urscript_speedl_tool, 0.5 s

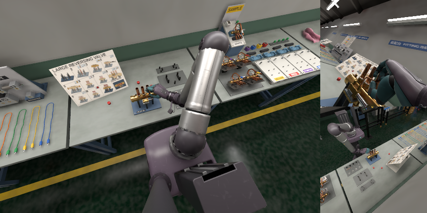R -80 654 436, -77 58 27, -51 -81 28, 5, tips 18 33 106, 18 61 108, 6 44 73, -10 40 66, -21 39 59. Base. Camera 822, 0 89 46, 100 0 0

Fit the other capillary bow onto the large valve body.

speedl(in_tool([-0.079, -0.083, -0.099, 0.12, -0.18, 0.18]), a=5)
rq_move(242)
set_thumb([0.000, 0.000, 0.000])
set_index([0.000, 0.000, 0.000])
set_middle([0.000, -0.002, 0.001])
set_ring([0.000, 0.000, 0.000])
set_little([0.000, 0.000, 0.000])
set_base([0.000, 0.000, 0.000])
